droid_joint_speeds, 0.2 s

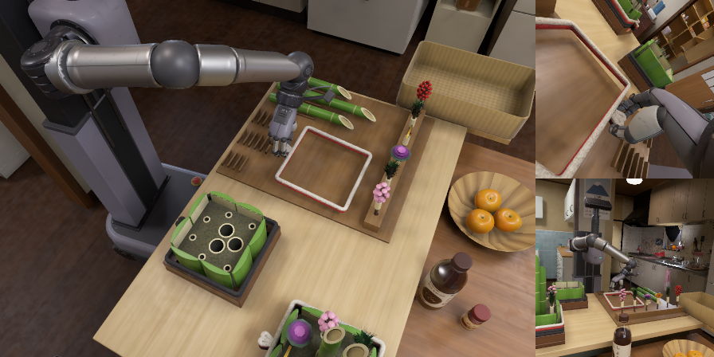R joints 104 -2 50 66 106 95 -25, 522 -30 58, 0 0 -100, -14 -99 0, 21, tips 13 22 104, 20 55 105, 5 55 105, -8 34 50. Torso joints 738. Base. Camera 720 -624 851, -22 52 -83, 94 33 -4

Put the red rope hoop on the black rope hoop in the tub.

[0.30, 0.09, 0.12, 0.11, 0.10, 0.21, -0.09, 0.93, 0.000, 0.000, 0.000, 0.000, 0.000, 0.000, 0.000, 0.000, 0.000, 0.000, 0.000, -0.009, 0.000, 0.000, 0.000, 0.00]
